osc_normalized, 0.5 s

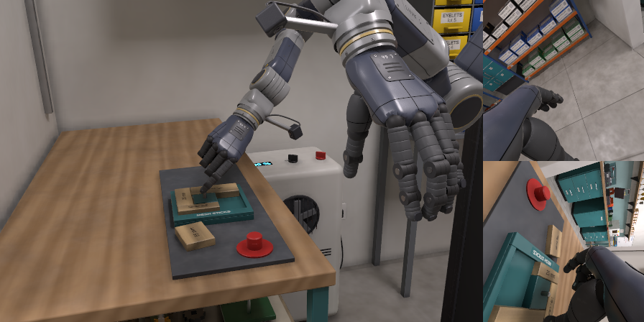R 498 -240 80, 49 -35 -80, 61 79 2, 49, tips 15 3 124, 15 90 126, 6 44 73, -10 40 65, -22 40 58. L 506 246 237, 0 0 -100, -14 -99 0, 96, tips 15 12 123, 21 -106 124, 4 -106 125, -13 -107 122, -28 -104 102. Base. Camera 831 571 421, -42 -84 -33, -89 46 -4

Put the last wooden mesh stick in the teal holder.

[0.286, 0.345, -0.003, 0.033, 0.009, -0.824, -0.02, 0.000, 0.000, 0.000, 0.000, 0.000, 0.000, 0.000, 0.000, 0.000, 0.000, 0.000, 0.000, -0.001, 0.000, 0.008, -0.001, 0.002, 0.000, 0.000, 0.000, 0.000, -1.00, 0.000, 0.000, 0.000, 0.000, 0.000, 0.000, 0.000, 0.000, 0.000, 0.000, 0.000, 0.000, 0.000, 0.000, 0.000, 0.000, 0.000, 0.000]
